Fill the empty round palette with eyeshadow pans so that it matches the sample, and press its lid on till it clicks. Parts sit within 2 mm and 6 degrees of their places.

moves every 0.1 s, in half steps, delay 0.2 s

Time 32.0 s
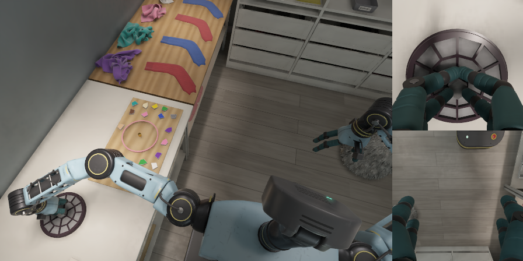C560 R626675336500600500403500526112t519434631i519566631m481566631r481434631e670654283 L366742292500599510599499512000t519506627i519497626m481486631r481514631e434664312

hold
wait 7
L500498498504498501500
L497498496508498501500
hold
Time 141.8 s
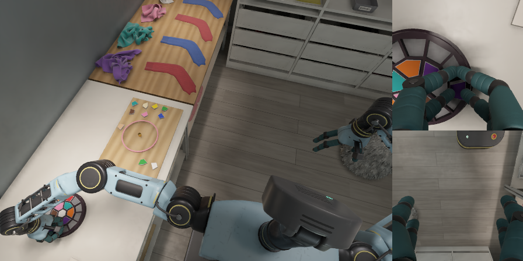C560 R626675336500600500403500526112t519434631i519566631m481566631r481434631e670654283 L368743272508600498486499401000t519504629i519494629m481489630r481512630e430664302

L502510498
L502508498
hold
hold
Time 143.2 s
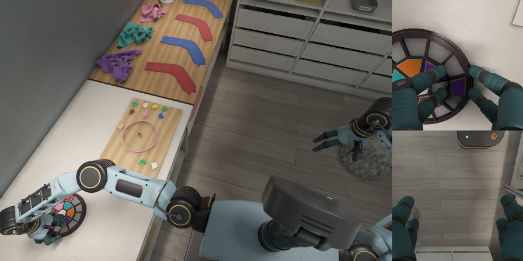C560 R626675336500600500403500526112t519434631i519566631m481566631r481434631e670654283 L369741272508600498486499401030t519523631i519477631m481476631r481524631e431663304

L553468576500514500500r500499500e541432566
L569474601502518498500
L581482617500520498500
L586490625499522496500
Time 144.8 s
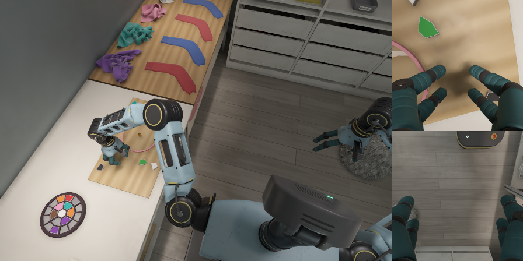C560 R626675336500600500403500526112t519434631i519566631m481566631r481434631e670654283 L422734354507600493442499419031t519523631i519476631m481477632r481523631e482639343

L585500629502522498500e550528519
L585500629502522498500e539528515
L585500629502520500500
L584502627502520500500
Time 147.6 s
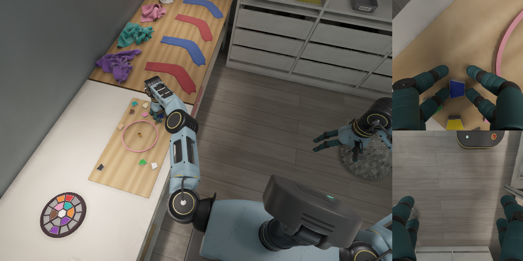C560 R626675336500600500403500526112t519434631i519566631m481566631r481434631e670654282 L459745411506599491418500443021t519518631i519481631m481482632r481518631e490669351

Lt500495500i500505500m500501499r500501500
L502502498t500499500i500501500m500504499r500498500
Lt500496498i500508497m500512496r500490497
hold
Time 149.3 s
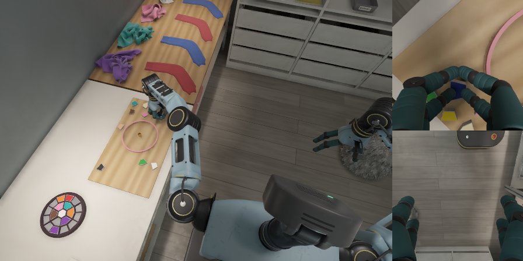C560 R627675336500600500403500526112t519434631i519566631m481566631r481434631e670654282 L456737407507599492424501434000t519507629i519495628m481489630r481513631e494661351

L421480389498416500500t500491496i500514493m500521489r500479490e502450489
L414488384498410500500t500491495i500514492m500522488r500478489e486460490
L411494380498408500500t500490495i500515491m500523487r500477488e476470492
L411498380498408500500t500489494i500516490m500524486r500476487e466482494
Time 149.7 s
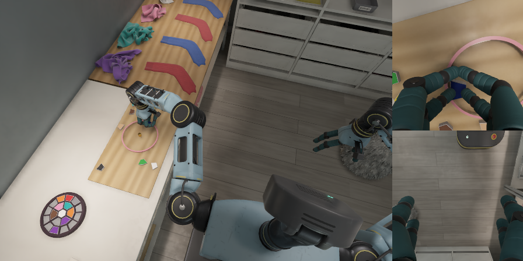C560 R627675336500600500403500526112t519434631i519566631m481566631r481434631e670654282 L443733389510599497464501407000t519507628i519496628m481490630r481513631e496651349

L407498381498406500500t500489494i500517489m500525485r500475486e456488494
L405500381498408500500t500488494i500518489m500526485r500474485e448494493
L403500382498408500500t500487493i500519488m500527483r500472484e439498491
L403500380498408500500i500520487m500528482r500471483
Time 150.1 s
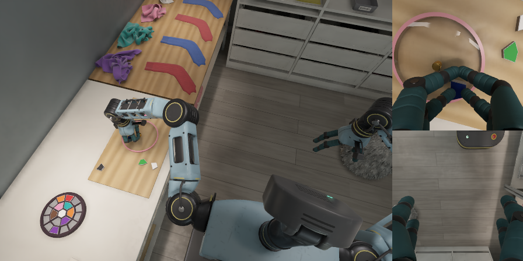C560 R627675336500600500403500526112t519434631i519566631m481566631r481434631e670654282 L427733368511599503520501402000t519506628i519496627m481490630r481513631e488648347

L401498380498408500500t500486492i500521486m500529481r500470482
L401498380498410500500t500485491i500522485m500530480r500469481
L398498378498410502500i500523484m500531479r500468480e416516475
L398500376500408502500t500484491i500524484m500532479e412514465
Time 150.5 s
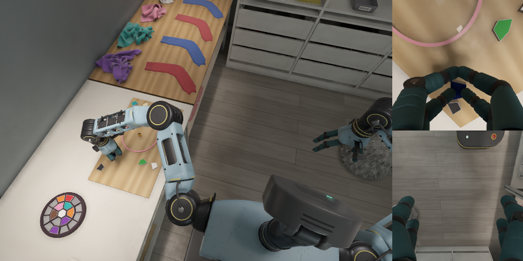C560 R626675336500600500403500526112t519434631i519566631m481566631r481434631e670654282 L409733347508599508570499429000t519506628i519496627m481490630r481513631e475649345

L398500374500408502500t500484490i500525482m500533477r500467478
L396500375500408502500t500483490i500526482m500534476r500466477
L395498373498410502500t500482489i500526480m500535475r500465476
L395498371498410502500i500527480m500536474r500464475
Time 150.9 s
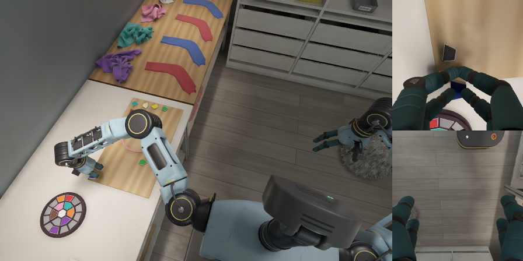C560 R626675336500600500403500526112t519434631i519566631m481566631r481434631e670654282 L390733325503599511598499479000t519506628i519496627m481490630r481513631e458653337

L394498367498410502500
L396502365500408502500
L398506364500410502500
L406516375501416504500
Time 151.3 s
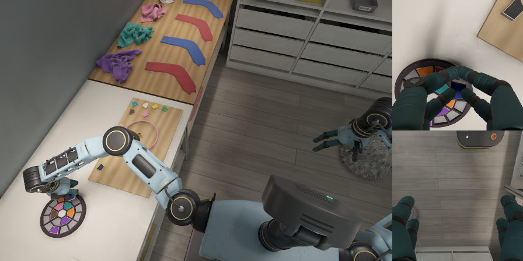C560 R626675336500600500403500526112t519434631i519566631m481566631r481434631e670654282 L371733302498600509594499535000t519506628i519496627m481490630r481513631e441660323

L417522389499428504500
L438530418499446504500
L459534444501464504500
L478532471501482504500
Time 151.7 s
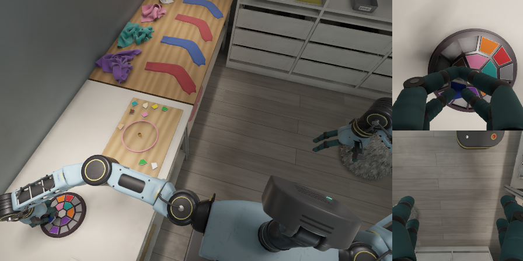C560 R626675336500600500403500526112t519434631i519566631m481566631r481434631e670654283 L355737282494600507568499573000t519506628i519496627m481490630r481513631e430668302

L490526490
hold
L500504502500500502500
hold
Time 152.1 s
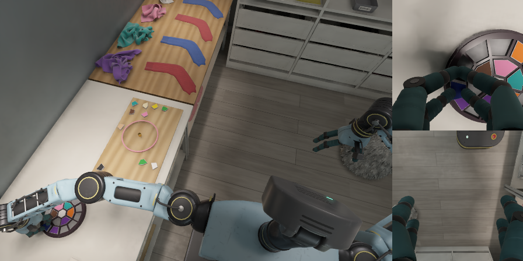C560 R626675336500600500403500526112t519434631i519566631m481566631r481434631e670654283 L353742278492600506562500579000t519506628i519496627m481490630r481513631e429671295

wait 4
L502500498
hold
hold
hold
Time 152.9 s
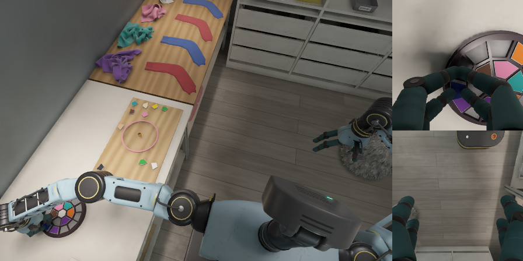C560 R626675336500600500403500526112t519434631i519566631m481566631r481434631e670654283 L353742278492599506562500579000t519506628i519496627m481490630r481513631e429671296

L502498500
hold
L502500498
L501502496
L501506496
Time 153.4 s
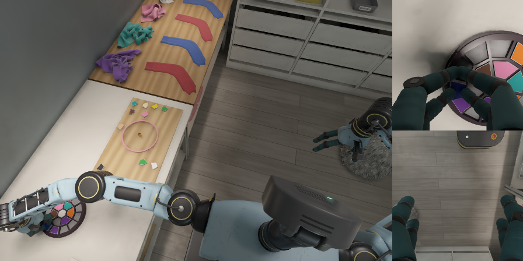C560 R626675336500600500403500526112t519434631i519566631m481566631r481434631e670654283 L353742278492599506562500579000t519506628i519496627m481490630r481513631e429671296

L502508498
L502510498
L502508498
L502506498
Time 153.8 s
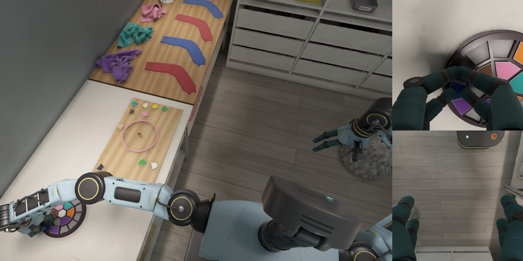C560 R626675336500600500403500526112t519434631i519566631m481566631r481434631e670654283 L353744278492599506562500579000t519506628i519496627m481490630r481513631e429671295

hold
hold
hold
hold
Lt500483490i500525482m500534476r500466477
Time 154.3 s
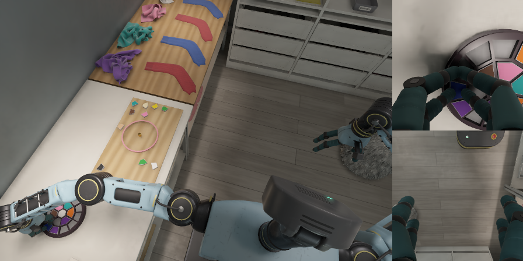C560 R626675336500600500403500526112t519434631i519566631m481566631r481434631e670654283 L353745278492599506562500579000t519506628i519496627m481490630r481513631e429671295

L502498498t500494496i500512492m500521488r500478488
L502494498t500509502i500492502m500499498r500499498
L502490498t500517503i500481503m500487500r500510500
L502482498i500481504m500485501r500513501
L502474502
L506466509500492500500m500495501r500505501
L514462520500482500500
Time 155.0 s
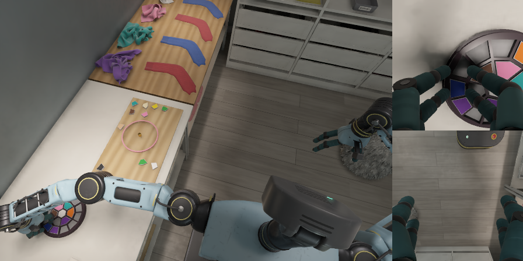C560 R626675336500600500403500526112t519434631i519566631m481566631r481434631e670654283 L353742278492599506562500579027t519522631i519479631m481477631r481523631e429670296

L526462542500462498500
L540466564500444498500
L554474586500426500500
L565482598500414500500e561464611
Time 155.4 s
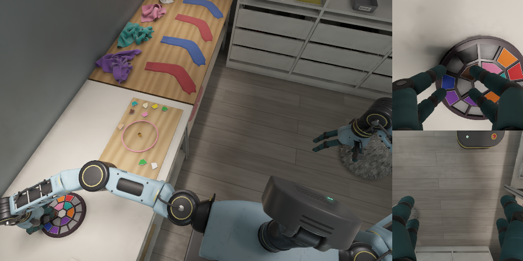C560 R626675336500600500403500526112t519434631i519566631m481566631r481434631e670654283 L356736285491599505545500589030t519523631i519477631m481476631r481524631e432667308

L570490603500408500500
L572496605502406498500
L574498604500406498500
L576500606500406498500
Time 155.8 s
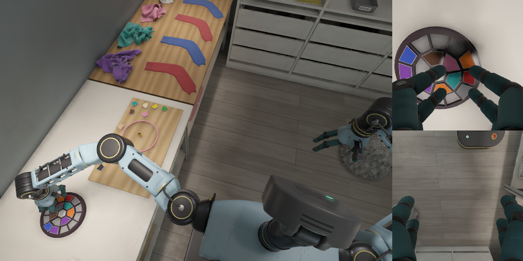C560 R626675336500600500403500526112t519434631i519566631m481566631r481434631e670654283 L368734303489599500492500600030t519523631i519477631m481476631r481524631e444661327

L579504608500406498500
L581508607500408498500e578506557
L577514600500414498500
L567518587500426498500
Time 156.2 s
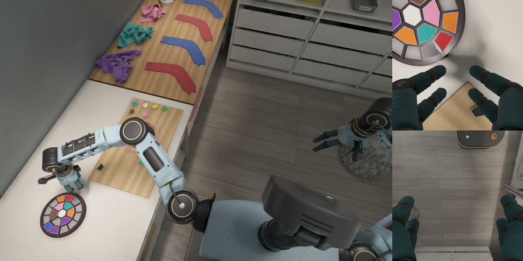C560 R626675336500600500403500526112t519434631i519566631m481566631r481434631e670654283 L382734322491599494438499579030t519523631i519477631m481476631r481524631e459662340

L550526564500444498500
L532530543502462498500
L518528521
L507522507
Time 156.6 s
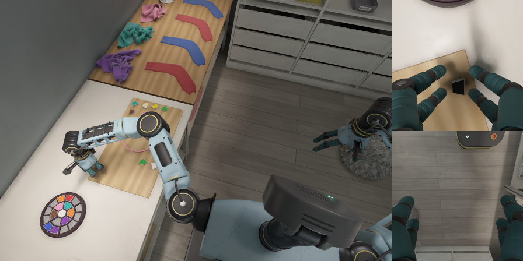C560 R626675336500600500403500526112t519434631i519566631m481566631r481434631e670654282 L391739335494599491413500550030t519523631i519477631m481476631r481524631e468665345

L502514502500498500500
hold
L502500498
hold
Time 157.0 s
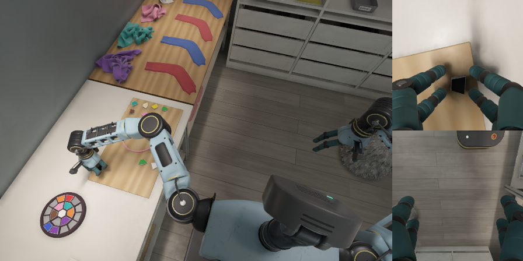C560 R626675336500600500403500526112t519434631i519566631m481566631r481434631e670654282 L392742336495599491412500547030t519523631i519477631m481476631r481524631e468666345

hold
L497508496500506500500t500496500i500505500m500505500r500495500
L495518497500508500500
L495522497502508500500t500496500i500505500m500505500r500495500
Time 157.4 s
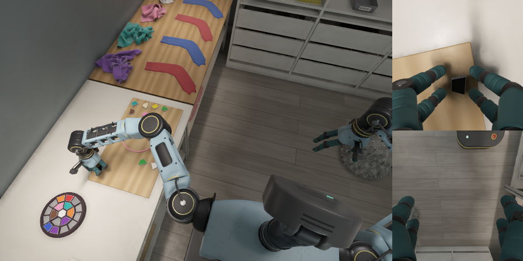C560 R626675336500600500403500526112t519434631i519566631m481566631r481434631e670654282 L392742336495599490412500547029t519522631i519477631m481477631r481523631e468666345

L500516498t500496500i500505500m500505500r500495500
L502508498t500496500i500505500m500505500r500495500
L502502498t500496500i500505500m500505500r500495500
Lt500496500i500505500m500501500r500499500
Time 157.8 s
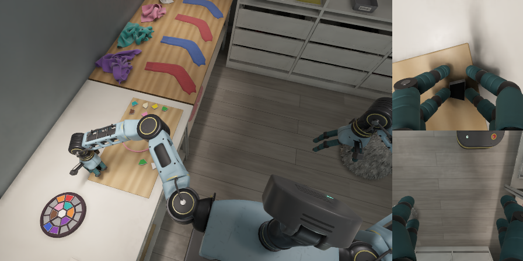C560 R626675336500600500403500526112t519434631i519566631m481566631r481434631e670654282 L391746336495599491414500550017t519517631i519484631m481483631r481517631e467668345

Lt500496500i500505500r500500499
Lt500496500m500500499r500500499
Lt500498499i500504498m500507498r500493498
Lt500497498i500507497m500511497r500489497
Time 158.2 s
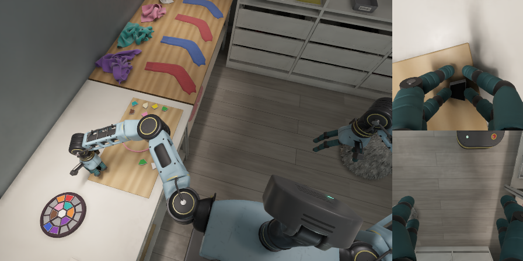C560 R626675336500600500403500526112t519434631i519566631m481566631r481434631e670654282 L392746336495600492414500550007t519512631i519489631m481483631r481518631e467668345

Lt500497498i500507497m500511497r500489497
Lt500497499r500490497
L500500500t500497499i500504498m500507497r500492497
L500496500t500497499i500504498m500509497r500491497
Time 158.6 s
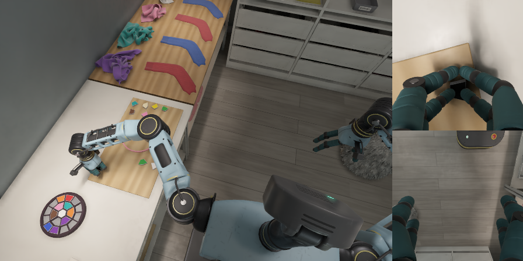C560 R627675336500600500403500526112t519434631i519566631m481566631r481434631e670654282 L392745336495600492414500550000t519509629i519495629m481489630r481512630e467668345

L500490498t500497499i500506497m500510496r500490496
L502480498t500496498i500506497m500511495r500488495
L501468496t500495498i500508496m500513494r500487494e504482501
L499460492500508500500i500508496m500514494r500486494e502476500
L496456487500518500500t500494497i500510495m500515493r500485493
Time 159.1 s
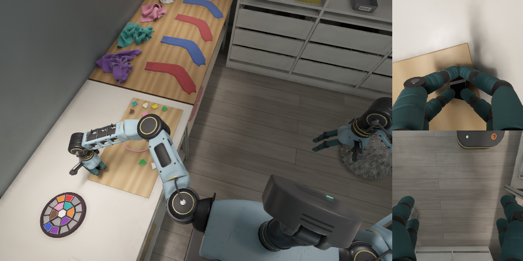C560 R626675336500600500403500526112t519434631i519566631m481566631r481434631e670654282 L391744336495599491414500551000t519508629i519496628m481489630r481512630e468666345

L489456476498536500500t500493497m500516492r500483492
L485462464500554500500i500512494m500518492r500482492
L480470455500570500500t500492497i500513493m500519491r500481491
L476480449500580500500t500491496i500514492m500520490r500480490e479472486
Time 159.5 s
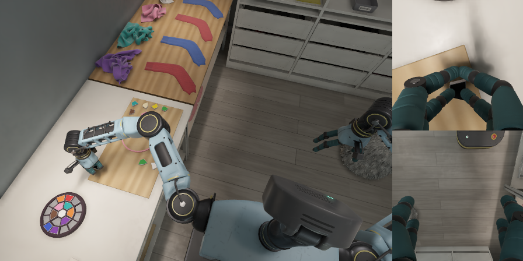C560 R626675336500600500403500526112t519434631i519566631m481566631r481434631e670654283 L390736334493599492422500562000t519508629i519496628m481489630r481512630e467662344

L476488447500586500500i500514492m500521489r500479489
L478494445500590500500t500490495i500516491m500522488r500478488
L480498447500590502500t500489494i500517490m500523487r500476487
L482498448500590502500t500488494i500518489m500524486r500475487
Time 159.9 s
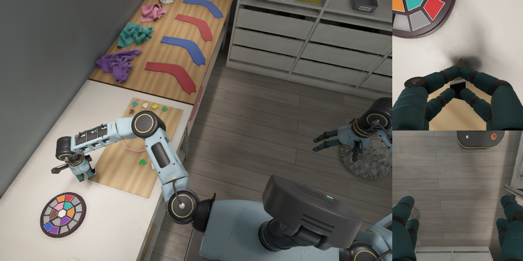C560 R626675336500600500403500526112t519434631i519566631m481566631r481434631e670654282 L386733325491600496461500592000t519507629i519497628m481489630r481512630e462658341

L484498448500590502500m500526486r500474486e467480474
L486498448500590500500t500487494i500520488m500527485r500473485e464480470
L486498446500590500500t500486493i500521487m500528484r500472484
L488500447500590500500t500486493i500521486m500529483r500471483
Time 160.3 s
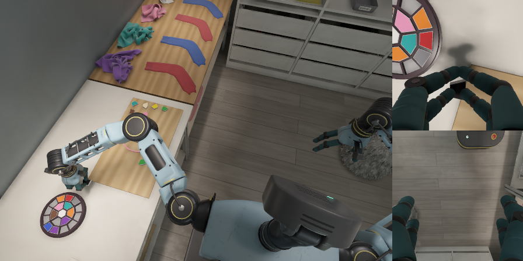C560 R626675336500600500403500526112t519434631i519566631m481566631r481434631e670654283 L383733316490599502516500599000t519507628i519497628m481489630r481512630e456654337

L490502445500588502500t500485492i500522485m500530482r500470482
L492508447500588502500t500484491i500523484m500531480r500469481
L495516448500582500500i500524483r500468480
L496522454500572500500t500483490i500525482m500533478r500467479
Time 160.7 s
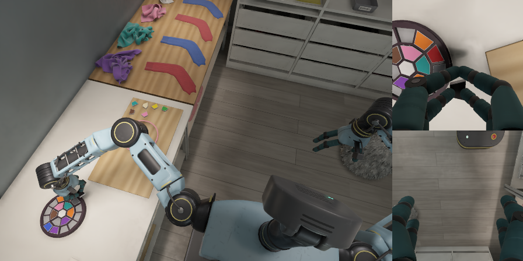C560 R626675336500600500403500526112t519434631i519566631m481566631r481434631e670654283 L380733307492599507566500575000t519507628i519497628m481489631r481512630e450653331

L497530464500554500500i500526481r500467478
L500534476500536502500t500482489m500534476r500466477
L501532486i500527480
L501524494
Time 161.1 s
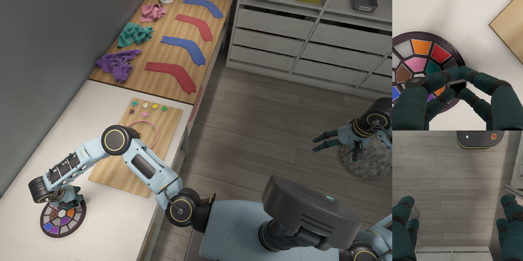C560 R626675336500600500403500526112t519434631i519566631m481566631r481434631e670654283 L379738300496599510591499542000t519507628i519497628m481489630r481512630e445655326

L501514496500502500500t500482489i500527479m500535475r500465476
Li500528479
Lt500481489r500465475
hold
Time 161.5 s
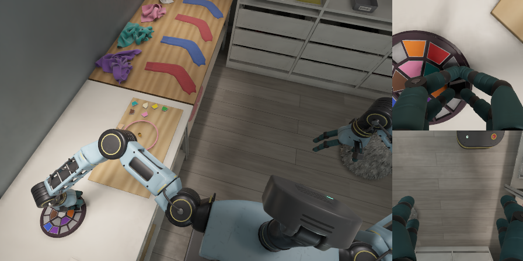C560 R626675336500600500403500526112t519434631i519566631m481566631r481434631e670654283 L379742298496599510593500537000t519507628i519497628m481489630r481512630e444656325

hold
L502502500498500500500
L502506500496498499500
L502508500
L502510498r500465476
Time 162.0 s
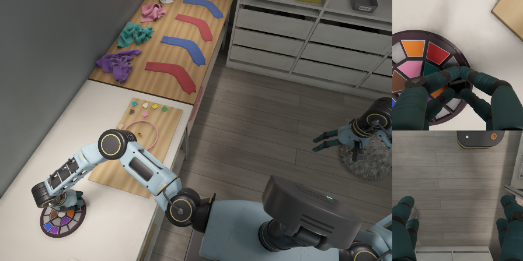C560 R626675336500600500403500526112t519434631i519566631m481566631r481434631e670654283 L380743299496600509593500537000t519507628i519497628m481489630r481512630e444657325

L500508498i500527479
L500508498e495496493
L502506498t500482489
hold
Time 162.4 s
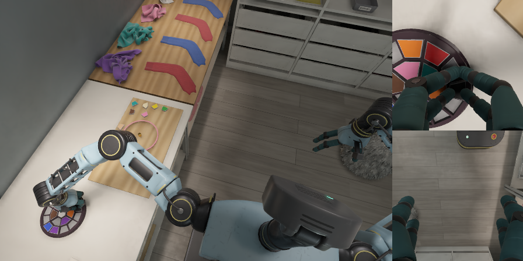C560 R626675336500600500403500526112t519434631i519566631m481566631r481434631e670654283 L379745299497600508593500538000t519507628i519497628m481489630r481512630e443657325

hold
Lt500481489
Li500528479m500536475r500465475
hold
L502500498t500484491i500524483m500532479r500468479
L502498498t500497497i500508494m500516491r500484491
L502496498t500513502i500486502m500494499r500505499
L502492498t500518503i500478504m500486501r500514501
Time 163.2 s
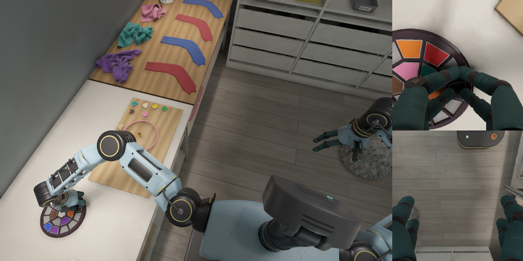C560 R626675336500600500403500526112t519434631i519566631m481566631r481434631e670654283 L379745299497600508593500538000t519507628i519497628m481488630r481512630e443656324

L502486498i500479504m500484501r500516501
L502478498m500489501r500512501
L500470498r500505500
L500464498m500499500r500501500
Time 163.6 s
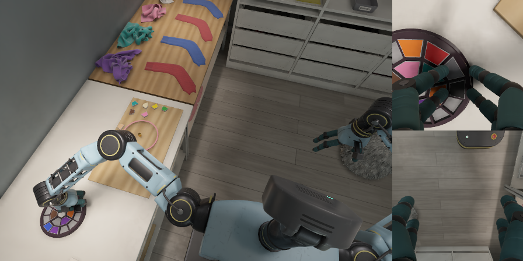C560 R626675336500600500403500526112t519434631i519566631m481566631r481434631e670654283 L380743298496600508593500538031t519524631i519477631m481475631r481525631e444656325

L505466503500502500500
L513478514
L522488533500506500500
L537490556502508500500
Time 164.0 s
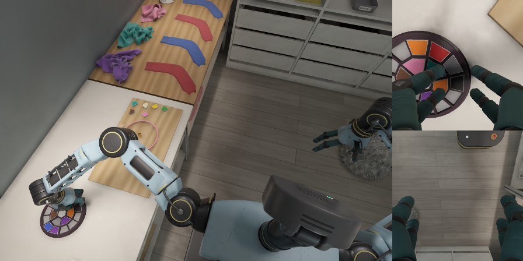C560 R626675336500600500403500526112t519434631i519566631m481566631r481434631e670654283 L380738299496600508593500537034t519525631i519475631m481474631r481526631e446654327

L551488580502512500500
L563486598502514500500
L569484609500514500500e580472550
L572484613500516500500e583470544
